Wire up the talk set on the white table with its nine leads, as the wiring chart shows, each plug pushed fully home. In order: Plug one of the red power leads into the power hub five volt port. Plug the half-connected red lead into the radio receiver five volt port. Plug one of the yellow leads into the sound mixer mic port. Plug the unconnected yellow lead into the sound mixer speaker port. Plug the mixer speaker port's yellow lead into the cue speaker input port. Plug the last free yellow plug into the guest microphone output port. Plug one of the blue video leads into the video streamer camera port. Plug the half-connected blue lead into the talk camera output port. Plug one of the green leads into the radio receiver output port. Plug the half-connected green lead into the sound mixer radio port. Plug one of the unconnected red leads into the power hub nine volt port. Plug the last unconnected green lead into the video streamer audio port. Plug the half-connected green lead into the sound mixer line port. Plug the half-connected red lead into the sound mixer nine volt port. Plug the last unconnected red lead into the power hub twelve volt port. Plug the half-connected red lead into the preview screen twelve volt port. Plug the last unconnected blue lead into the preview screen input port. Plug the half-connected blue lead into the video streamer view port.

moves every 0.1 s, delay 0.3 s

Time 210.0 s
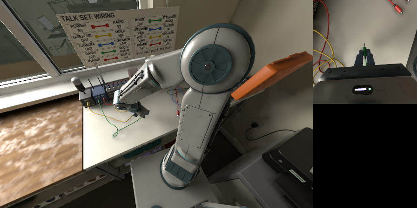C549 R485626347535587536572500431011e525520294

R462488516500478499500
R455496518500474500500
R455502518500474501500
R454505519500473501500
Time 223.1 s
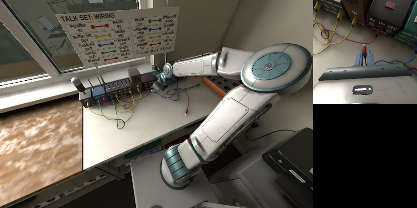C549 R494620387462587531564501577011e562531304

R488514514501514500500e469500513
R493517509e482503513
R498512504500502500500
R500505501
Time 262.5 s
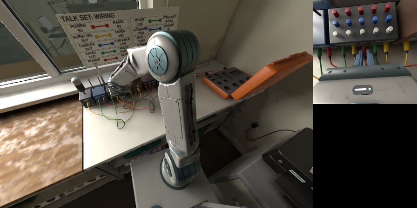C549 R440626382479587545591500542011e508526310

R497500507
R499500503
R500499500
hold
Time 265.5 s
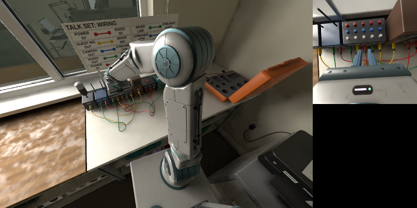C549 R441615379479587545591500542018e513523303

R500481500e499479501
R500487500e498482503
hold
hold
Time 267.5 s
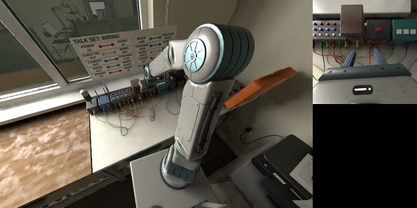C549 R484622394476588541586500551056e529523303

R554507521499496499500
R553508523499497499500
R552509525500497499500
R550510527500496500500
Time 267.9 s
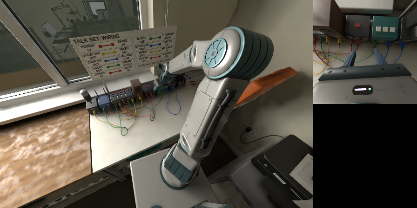C549 R506625402474588539583500555056e543526309

R550510528499496500500
R549510529499497499500
R548510531500497499500
R547511532500496499500
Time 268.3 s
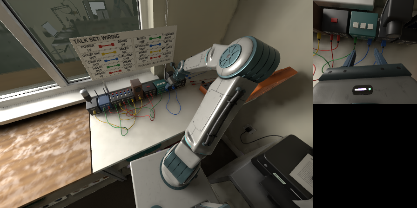C549 R528629412472589537580500560056e557533315

R549511531500496499500
R547510531499497499500
R547510531500497499500
R548511532500497499500
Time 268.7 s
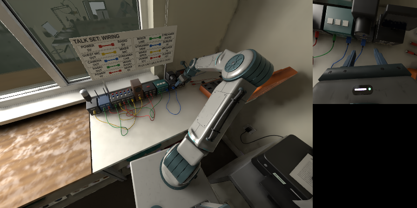C549 R548633424471589534577500564056e569545324

R549511532500496499500
R548510532500496499500
R546510531500497499500
R539508526500498499500
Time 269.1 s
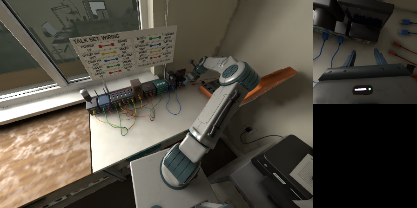C549 R567637437470590532573500568056e577559335

R529506519500498499500
R516503511
hold
hold
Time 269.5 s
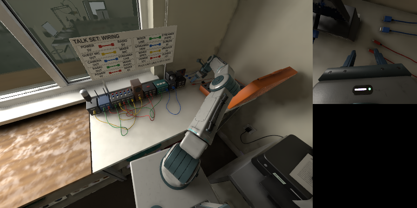C549 R586641449469590529570501572056e578581348

hold
hold
R500509502
R500519503500499500500
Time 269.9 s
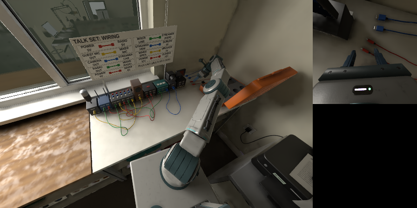C549 R590642451469591529569500572056e576588353

R500528503
R500529501
R500524500500500500500
R500518499
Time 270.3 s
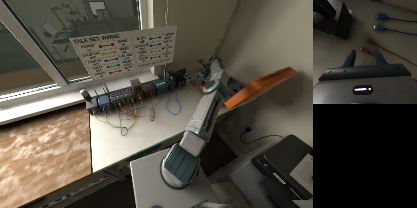C549 R590646452469591529569500573056e576591353

R500509500
hold
hold
hold
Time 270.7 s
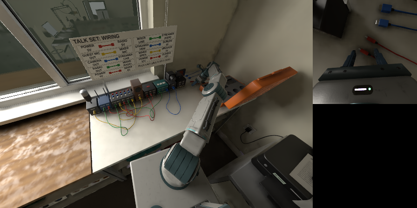C549 R590656452469591529568500573056e577595354

R500500500500500500460
R500500500500500500460
R499500500500500500460
hold
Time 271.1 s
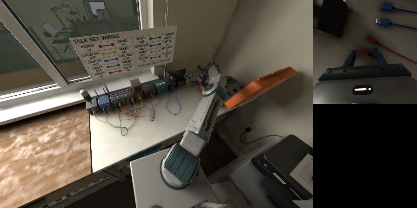C549 R590656452469591529568500573054e577595354

R500500500
hold
hold
hold
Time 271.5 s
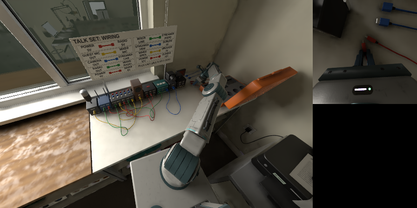C549 R590656452469591529568500573010e577595354

R498490498500506500500
R495478496500514500500
R492461492501523500500e506441473
R490452490501529501500e499435468
R490444488502531501500e488433469
R490442487503531501500
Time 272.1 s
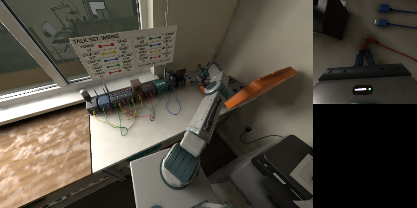C549 R589652452472591531575500567010e578588351

R491442486503529501500
R492441485502526501500
R493441485502522501500
R494441484503518500500
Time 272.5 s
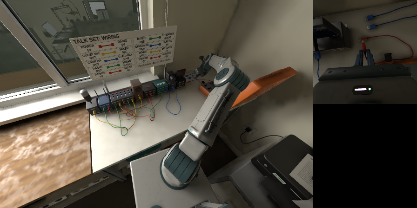C549 R585631447487589543595500530010e574561338

R495441483503516500500
R495440481502514500500
R496441479502512500500
R497442475502511499500
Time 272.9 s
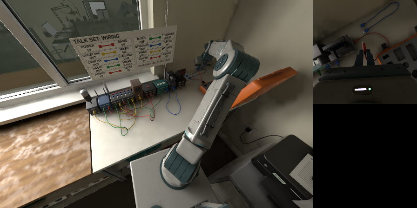C549 R582607441501587549600500498010e562543328

R498444471502509499500
R498446467502506499500
R500449463502503499500
R501451459502502500500
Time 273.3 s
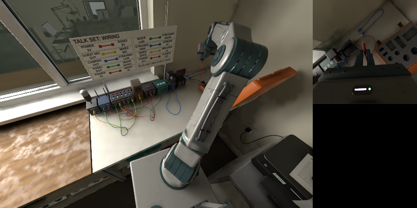C549 R580583432510585551598500480010e551532317

R500452457502501500500
R499454456502500499500
R493460453502498499500
R485470450501496500500
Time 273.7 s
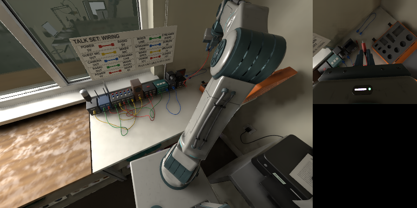C549 R580562417515583553596500474010e543525303

R473487451500493500500
R463504455498491500500
R457518461498490501500
R455527467497489501500e461502469
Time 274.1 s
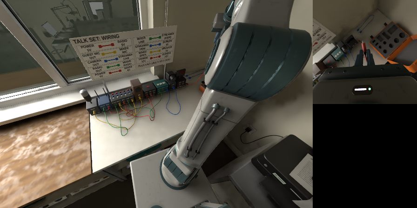C549 R577546398514581556597500476010e532520288

R455535475497489501500
R456541483496489500500
R458545493497489500500
R461548502497490500500
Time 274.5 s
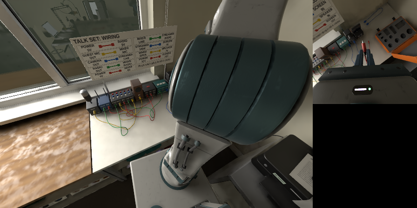C549 R560551382506582556599500490010e516519273

R465551511497491500500
R468552516497492500500
R469552519497492500500
R469551519498492500500
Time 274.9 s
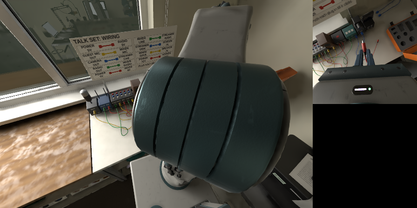C549 R543569378498585553600500505010e509520266

R469551519498492500500
R469551519498492500500
R469552520498492500500
R468552519498492500500
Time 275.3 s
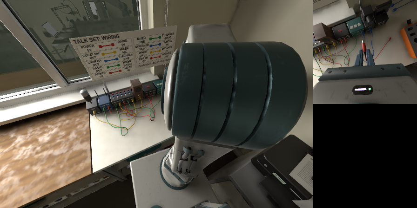C549 R530591385492587549599500516010e516519273

R468551519498492499500
R469551520498492499500e527513554
R469552520498492500500
R470551519498492500500
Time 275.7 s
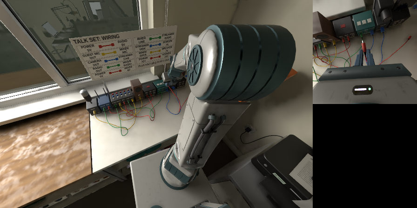C549 R517612393487589545596500527010e527519289

R474545516499494499500
R481539513499496499500
R490531510
R495524507500499500500
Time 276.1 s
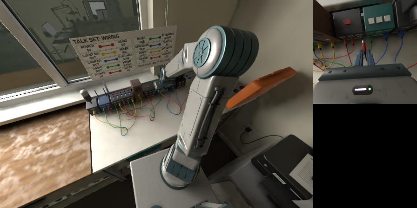C549 R505633401483590540593501538010e535526312

R498513503
R500505501
hold
hold
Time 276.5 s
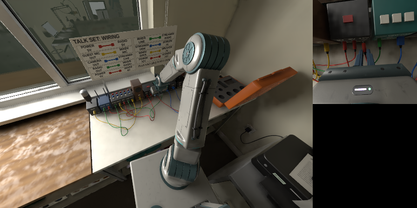C549 R499647405482591538591500542010e532532325

hold
R500500500504500502500
R500500501507500503500
R501500501509500504500
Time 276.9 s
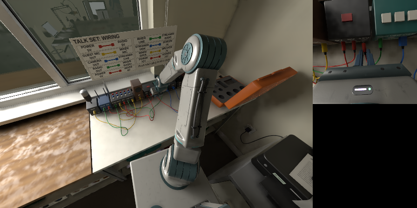C549 R499649406482591538591500542010e532533326

R500501502508500504500
R499501503505500503500
R498500505
R497500507
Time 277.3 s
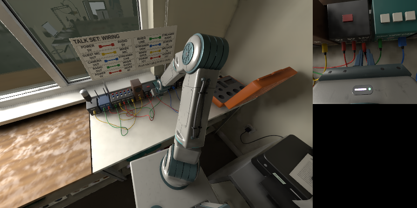C549 R499649406479586547591500542010e532532325

R496499509
R495499511
R500500501500500500500
R500499501502500501500
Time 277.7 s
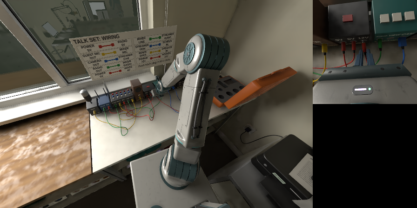C549 R499649407477585548591501542010e533533326

hold
hold
hold
hold
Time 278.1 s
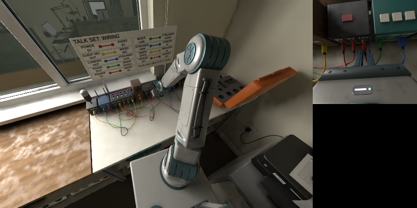C549 R499649406477585548591501542010e534533325

R500499499501500500500
R501499497
R501499497
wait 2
R501500497
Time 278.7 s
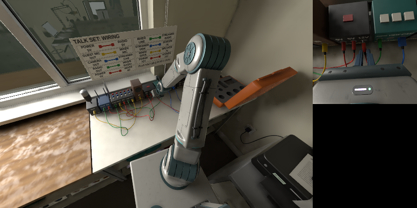C549 R499649406477584549591500542010e534532325

R502500495
hold
hold
hold
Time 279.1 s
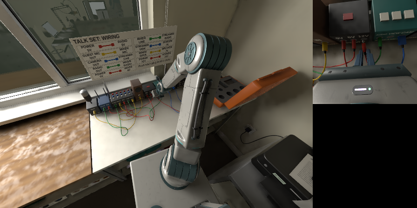C549 R500649405477584549591500542010e534532324

R500500501499500499500
R499500502497501498500
R498499504495501498500
R498499504494500498500
R499500505495500498500
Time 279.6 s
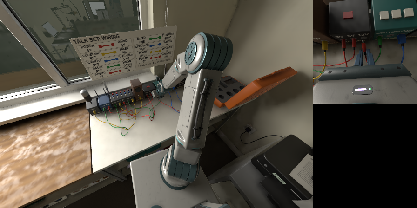C549 R500649404477584549591500542010e534532324

R498501505
R497500505
R497499506
R496499508
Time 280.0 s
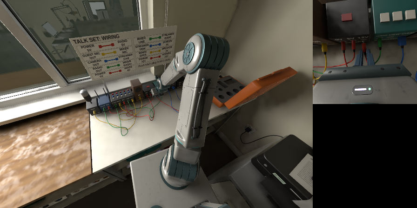C549 R499649406480588543591500541010e532533325

R496499508
R496499509
R495499510
R496500507
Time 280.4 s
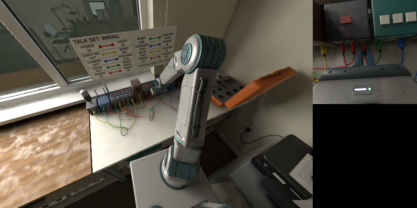C549 R499649407481589541591500541010e532533327

R500501501500500500500
R499500501502500501500
hold
R499500501501499500500
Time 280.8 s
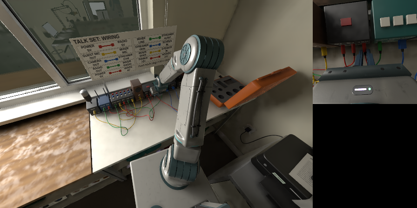C549 R498649409482590540591500541010e531534328

hold
hold
R499500501501500500514
R498500501501500501507
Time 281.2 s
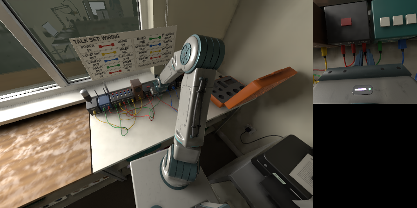C549 R498649408481589541591500541010e531534327

hold
hold
R501500500
hold
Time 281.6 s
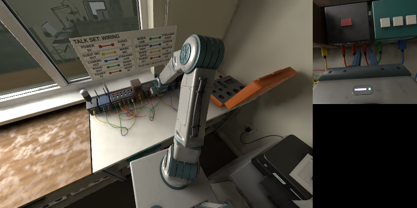C549 R498649408481589542591500541017e531533327

R501499500
R502492496
R505481492
R515476493501505500500
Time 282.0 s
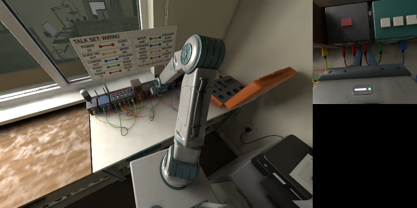C549 R498649408481589542591501541017e532534327

R527479498501511500500
R536487506500516500500
R541494511500519500500
R541497513501520500500
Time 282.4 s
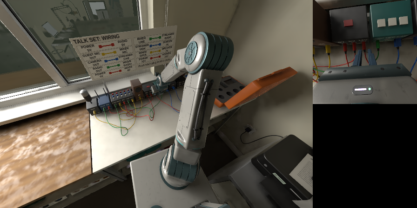C549 R501643406481588543592500539017e533530321

R541498513501519500500
R541497513501519500500
R542498514501520500500
R541498514501520500500
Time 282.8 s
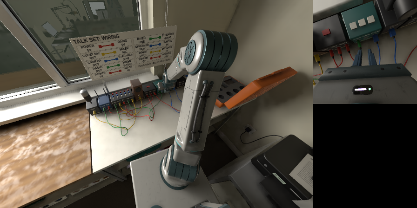C549 R517639410492588547599500515017e532529318

R541498513501519500500
R541498513501519500500
R541497513501520500500
R541497514500520499500
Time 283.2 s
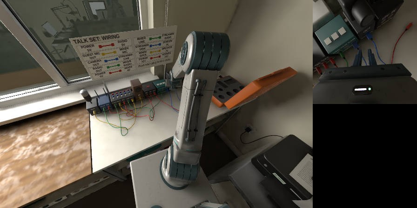C549 R533638415505587548599501487017e529530320

R541498513500520499500
R541498514501519499500
R541498513501519499500e501512518
R542498513501519499500
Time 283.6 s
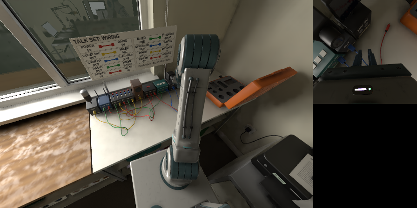C549 R550637421518587546592502461017e527532325

R541498513501520500500
R535498511500517500500
R527498509500513499500
R517499505500508499500
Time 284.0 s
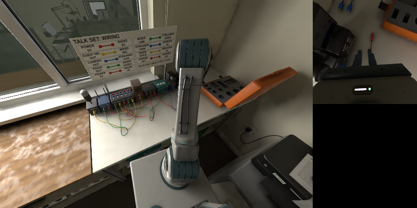C549 R567636426531587540578501437017e527537333

hold
hold
R500499500
R500500500500500500503
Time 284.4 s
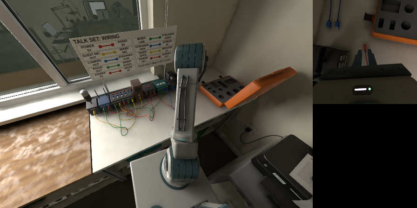C549 R578636430538586533564501423017e528542339

R502505503500499500500
R505513507500498500500
R508525510499497499500
R509535511499497499500
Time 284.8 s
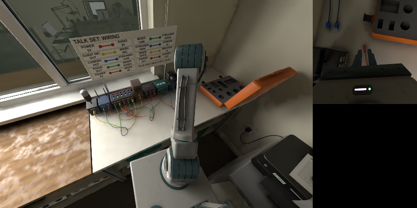C549 R579636430538586533564501423020e528542339

R506536508
R503531503
R500523500
R499518500
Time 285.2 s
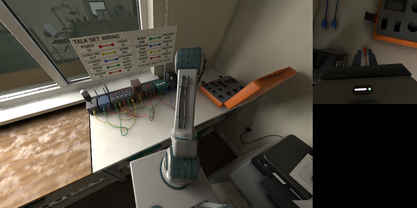C549 R582645433538586533566500425020e530548345

R500511500
hold
hold
hold
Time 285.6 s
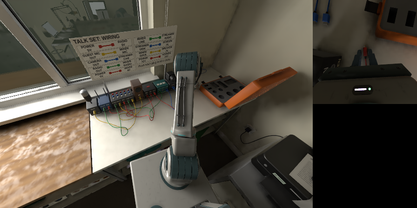C549 R582655434538586533567500426020e530554350

hold
R500500500500500500480
hold
hold
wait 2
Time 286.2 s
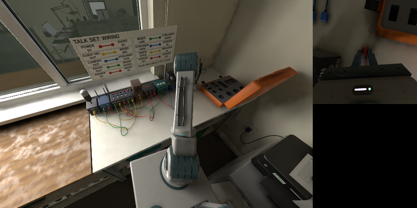C549 R582656434538586534567500426020e530554350

hold
R500497500
R500486500
R501471500
R501454500
R498449500500496500500
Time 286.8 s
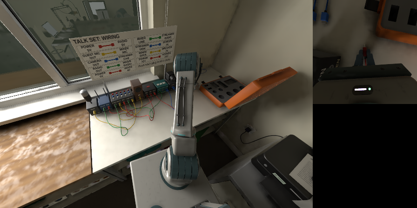C549 R582656434538586534567500426011e530554350

R491460499500486500500
R484479498500476500500
R480496499500471500500
R478504499500469501500
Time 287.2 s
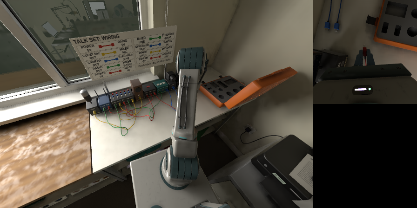C549 R582638434536586535570500428011e531547343

R477508499499469501500
R478507498500468501500
R477507499500468501500
R478508498500468501500
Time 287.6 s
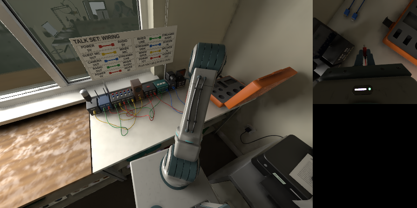C549 R574636434519586547593500462011e541540335

R478508499500468500500
R479508499500470500500
R481510500500474501500
R484514501500479501500
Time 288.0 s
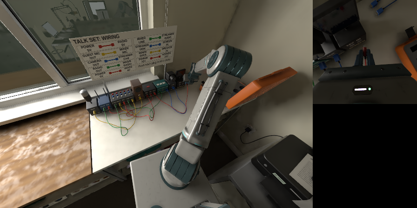C549 R565639433497587550600500506011e556542330

R490519503500487501500
R495519503
R497512502500499500500
hold
